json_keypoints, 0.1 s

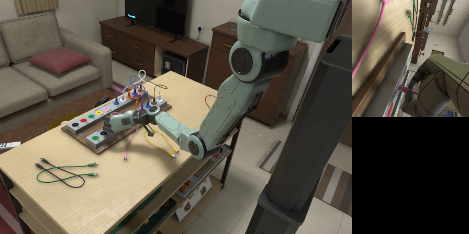R 731 -75 74, 88 -18 -45, 23 97 5, 0, tips 23 42 129, 25 67 131, 8 53 80, -14 50 71. Base. Camera -118 680 931, 43 -69 -58, -81 -58 9
{"arm": {"points": [626.2, -53.2, 127.4, 729.0, -85.0, 73.2, 733.5, -65.6, 74.1], "thumb": [23.1, 41.8, 128.8], "index": [24.6, 66.7, 131.1], "middle": [8.4, 53.0, 80.2], "ring": [-13.6, 50.2, 71.1]}, "base": [0.0, 0.0, 0.000]}

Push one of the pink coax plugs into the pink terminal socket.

{"arm": {"points": [626.4, -53.3, 127.4, 728.9, -85.4, 73.0, 733.6, -65.3, 73.9], "thumb": [23.7, 40.5, 129.0], "index": [24.7, 67.9, 131.3], "middle": [8.4, 52.9, 78.3], "ring": [-13.5, 51.0, 69.2]}, "base": [-0.1, 0.0, 0.000]}
